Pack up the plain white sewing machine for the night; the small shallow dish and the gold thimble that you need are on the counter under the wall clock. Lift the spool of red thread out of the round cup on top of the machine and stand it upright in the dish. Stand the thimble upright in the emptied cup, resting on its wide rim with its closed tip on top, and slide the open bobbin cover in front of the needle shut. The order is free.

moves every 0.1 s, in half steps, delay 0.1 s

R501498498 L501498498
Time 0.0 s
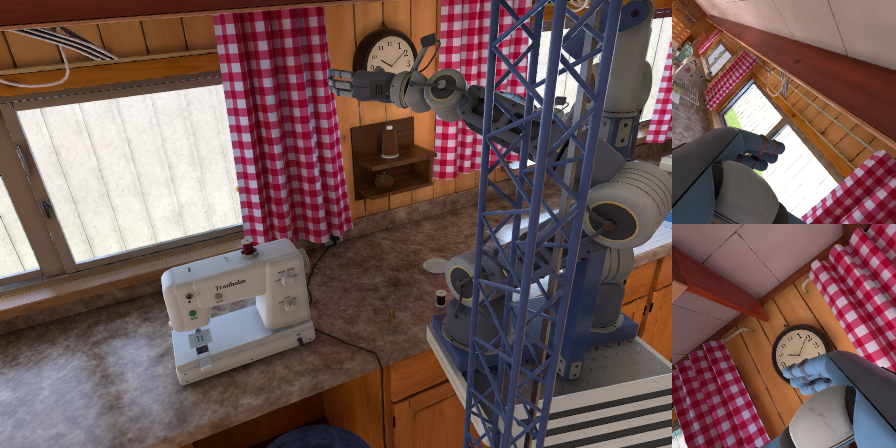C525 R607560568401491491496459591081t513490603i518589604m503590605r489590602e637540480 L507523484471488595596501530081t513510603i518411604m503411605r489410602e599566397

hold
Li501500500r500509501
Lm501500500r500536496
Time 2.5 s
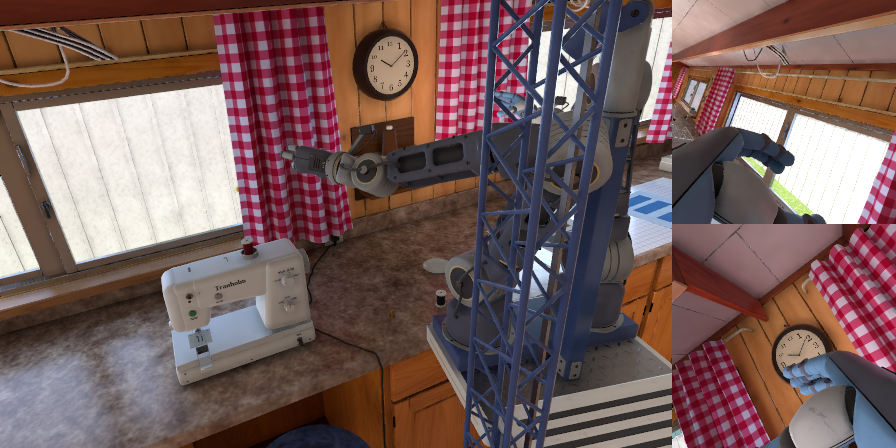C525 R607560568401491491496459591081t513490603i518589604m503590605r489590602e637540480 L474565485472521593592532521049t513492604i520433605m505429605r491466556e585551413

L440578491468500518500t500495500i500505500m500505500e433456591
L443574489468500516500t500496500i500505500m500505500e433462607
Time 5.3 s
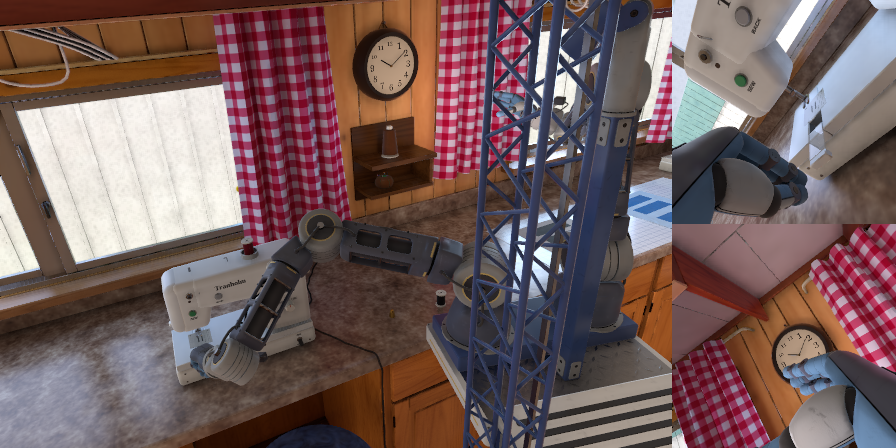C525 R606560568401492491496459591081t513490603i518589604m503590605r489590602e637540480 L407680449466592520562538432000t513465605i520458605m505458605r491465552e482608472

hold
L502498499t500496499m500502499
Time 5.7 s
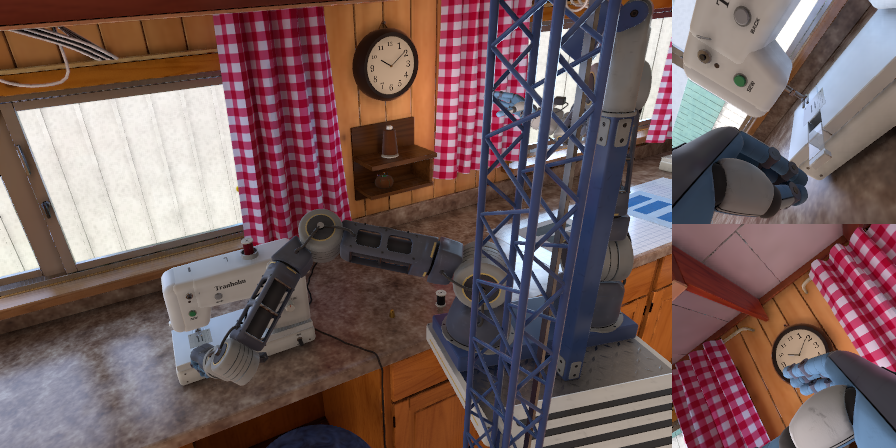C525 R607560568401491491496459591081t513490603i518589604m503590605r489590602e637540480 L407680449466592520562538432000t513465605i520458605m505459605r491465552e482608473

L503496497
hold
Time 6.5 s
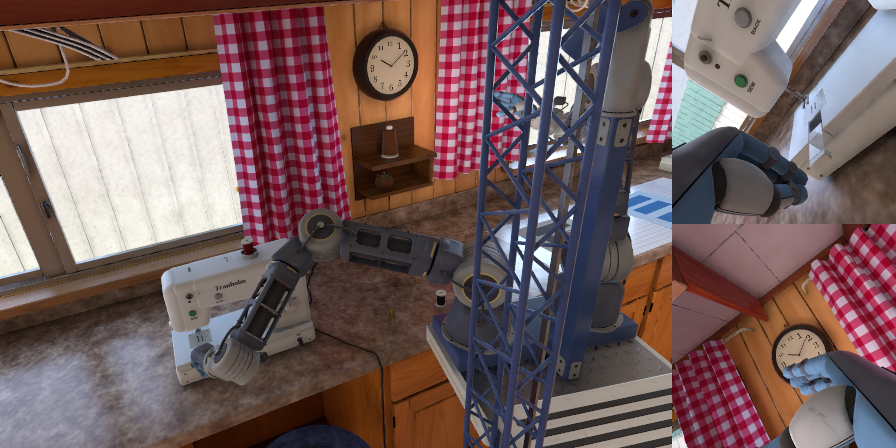C525 R607560568401491491496459591081t513490603i518589604m503590605r489590602e637540480 L407680449466592520562538432000t513465605i520458605m505459605r491465552e482607473

hold
hold
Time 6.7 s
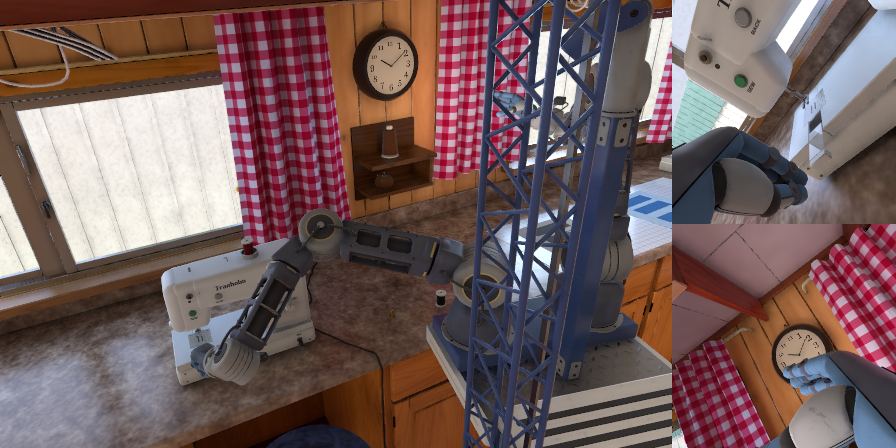C525 R607560568401491491496459591081t513490603i518589604m503590605r489590602e637540480 L407680449466592520562538432000t513465605i520458605m505459605r491465552e482607473

hold
hold
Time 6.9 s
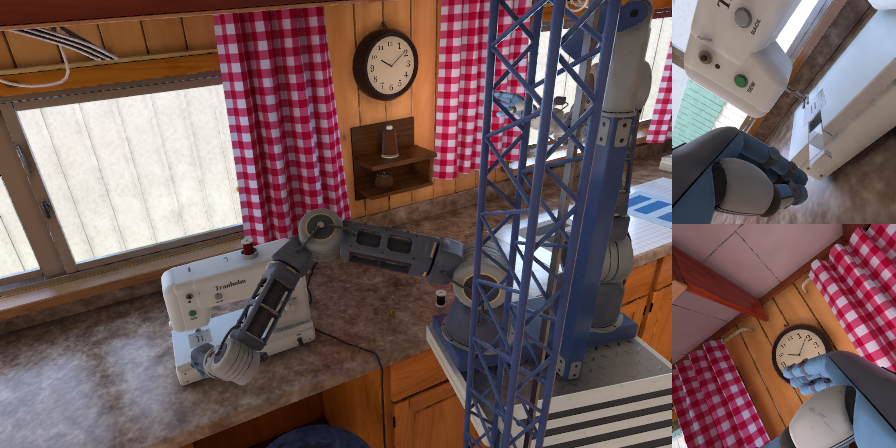C525 R607560568401491491496459591081t513490603i518589604m503590605r489590602e637540480 L407680449466592520562538432000t513465605i520458605m505459605r491465552e482607473

hold
hold
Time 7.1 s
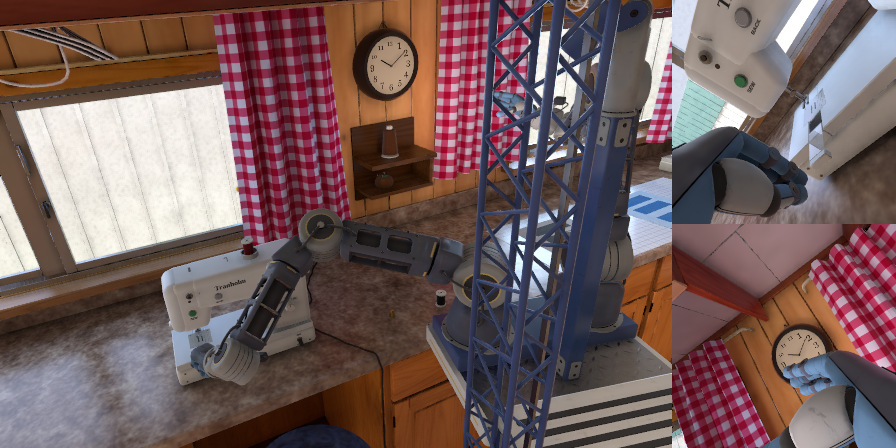C525 R607560568401491491496459591081t513490603i518589604m503590605r489590602e637540480 L407680449466592520562538432000t513465605i520458605m505459605r491465552e482607473

hold
hold
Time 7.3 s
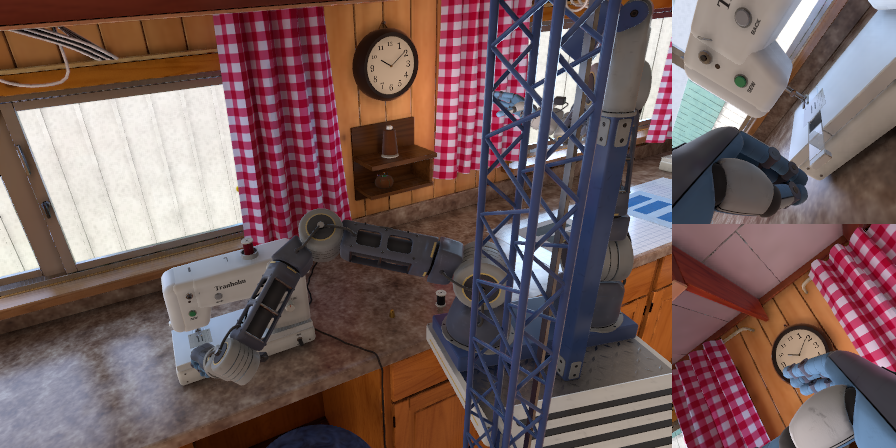C525 R607560568401491491496459591081t513490603i518589604m503590605r489590602e637540480 L407680449466592520562538432000t513465605i520458605m505459605r491465552e482607473

hold
hold
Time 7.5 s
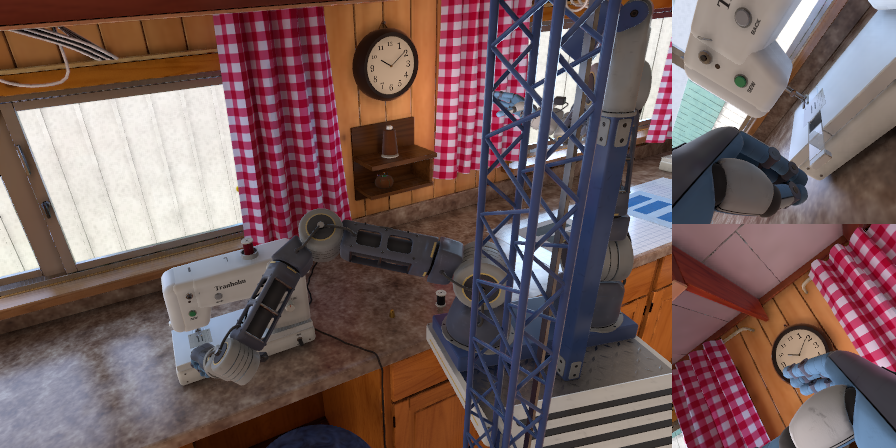C525 R607560568401491491496459591081t513490603i518589604m503590605r489590602e637540480 L407680449466592520562538432000t513465605i520458605m505459605r491465552e482607473

hold
hold
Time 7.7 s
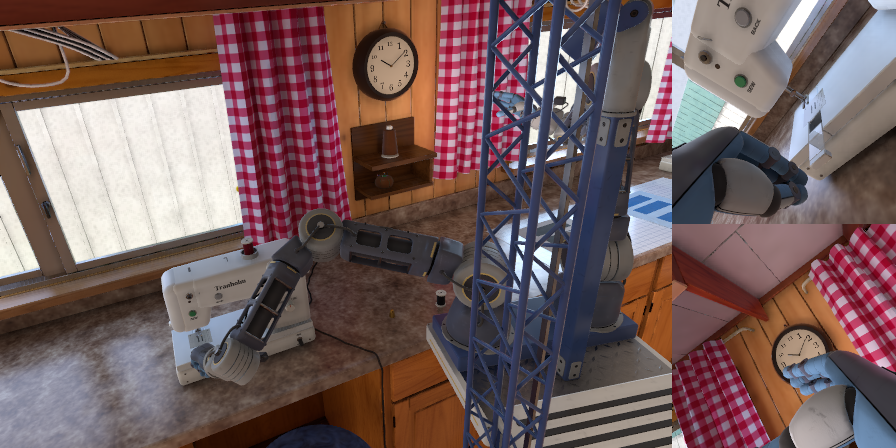C525 R607560568401491491496459591081t513490603i518589604m503590605r489590602e637540480 L407680449466592520562538432000t513465605i520458605m505459605r491465552e482607473

hold
hold
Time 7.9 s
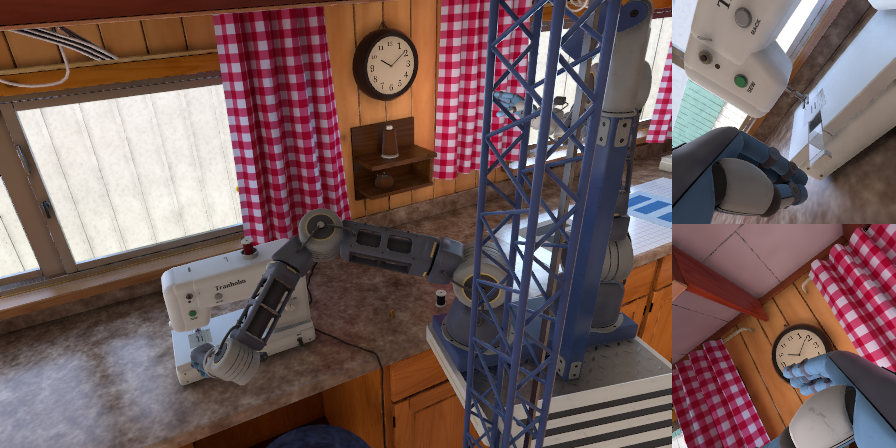C525 R607560568401491491496459591081t513490603i518589604m503590605r489590602e637540480 L407680449466592520562538432000t513465605i520458605m505459605r491465552e482607473

hold
hold
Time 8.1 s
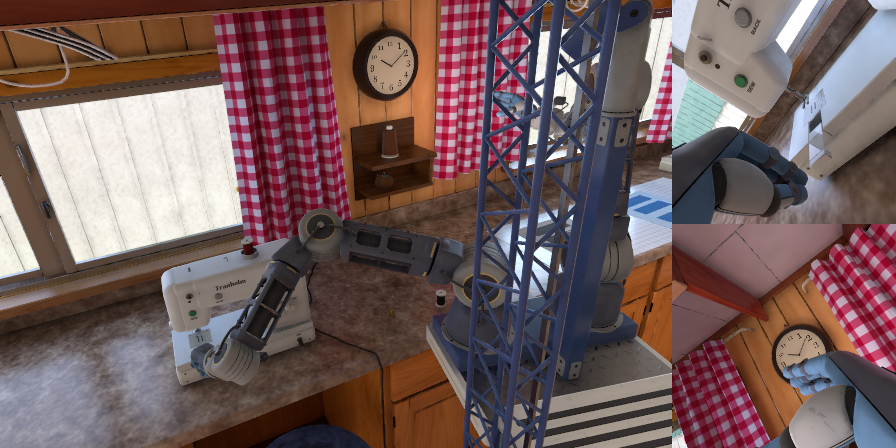C525 R607560568401491491496459591081t513490603i518589604m503590605r489590602e637540480 L407680449466592520562538432000t513465605i520458605m505459605r491465552e482607473

hold
hold
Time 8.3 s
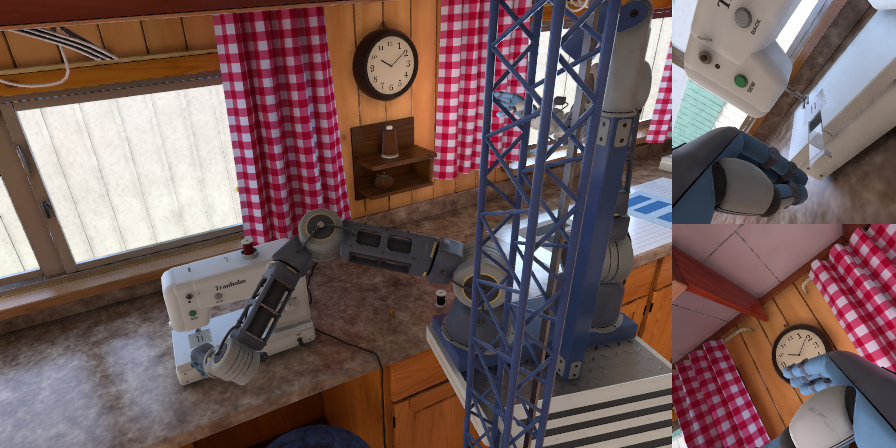C525 R607560568401491491496459591081t513490603i518589604m503590605r489590602e637540480 L407680449466592520562538432000t513465605i520458605m505459605r491465552e482607473

hold
hold
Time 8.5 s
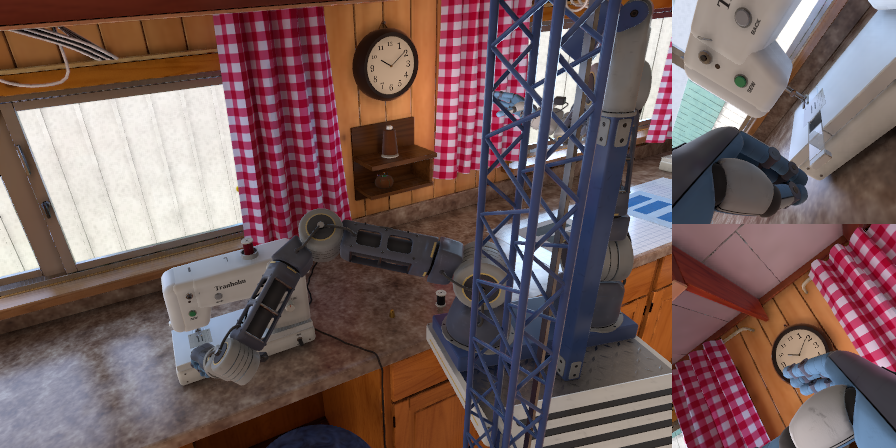C525 R607560568401491491496459591081t513490603i518589604m503590605r489590602e637540480 L407680449466592520562538432000t513465605i520458605m505459605r491465552e482607473

L499510502
L498522508498500499500
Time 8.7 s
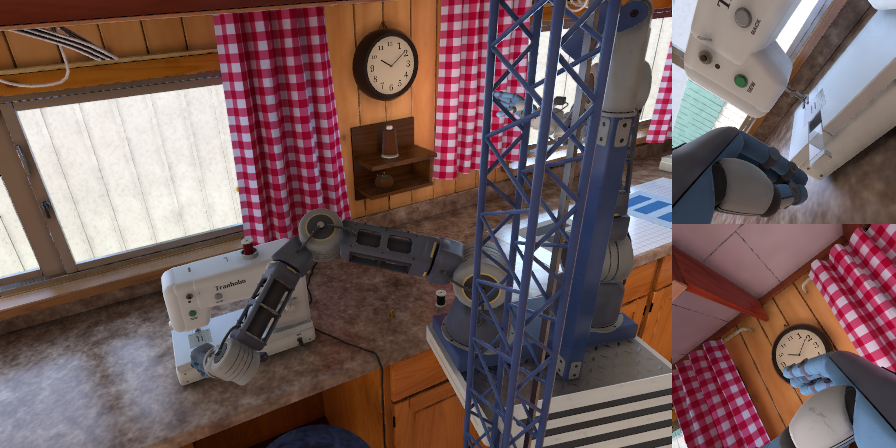C525 R607560568401491491496459591081t513490603i518589604m503590605r489590602e637540480 L407680449466592520562538432000t513465605i520458605m505459605r491465552e482607473

L495530517
L493532525e497528516
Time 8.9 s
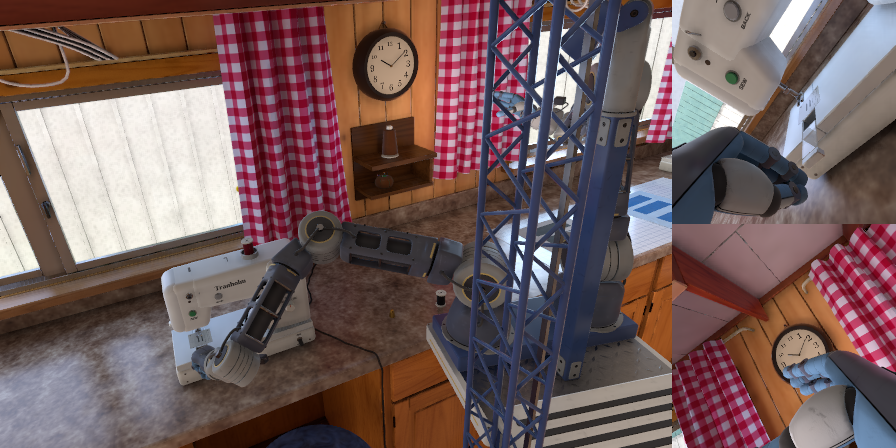C525 R607560568401491491496459591081t513490603i518589604m503590605r489590602e637540480 L406684450467592520563537431000t513465605i520458605m505459605r491465552e482609473

L490524528499500502500
L489512530
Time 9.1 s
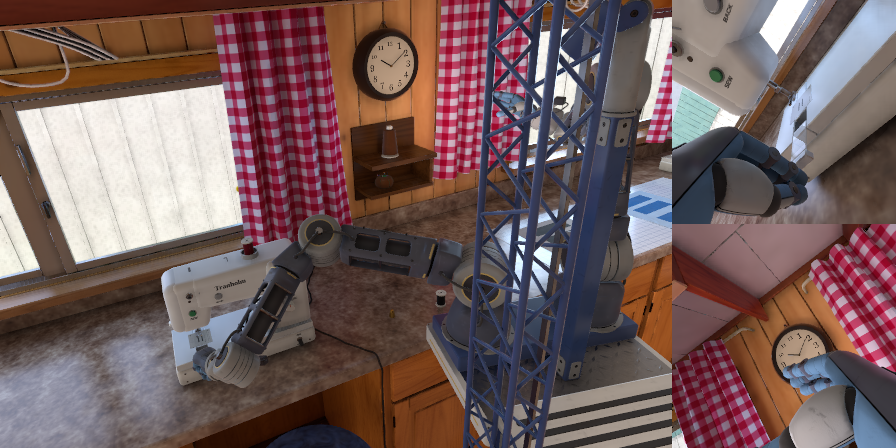C525 R607560568401491491496459591081t513490603i518589604m503590605r489590602e637540480 L405687454467592520562537431000t513465605i520458605m505459605r491465552e481612475

L487502530
L488500532
